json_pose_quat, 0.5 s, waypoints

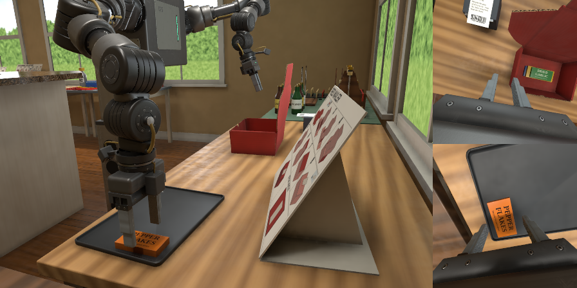R 391 -728 842, 0 1 -100, 7 100 1, 74. L 449 198 1009, 34 -1 -94, -3 -100 0, 30. Base. Camera 686 -1199 1146, -29 92 -26, 96 29 -3
{"right": {"position": [0.391, -0.728, 0.842], "rotation": [0.001, -0.036, -0.999, -0.003], "gripper": 0.074}, "left": {"position": [0.449, 0.198, 1.009], "rotation": [0.002, 0.985, -0.012, 0.173], "gripper": 0.030}, "base": [0.000, 0.000, 0.000]}

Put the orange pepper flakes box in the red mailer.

{"right": {"position": [0.391, -0.727, 0.823], "rotation": [0.000, -0.036, -0.999, -0.002]}, "left": {"position": [0.448, 0.198, 1.009]}}
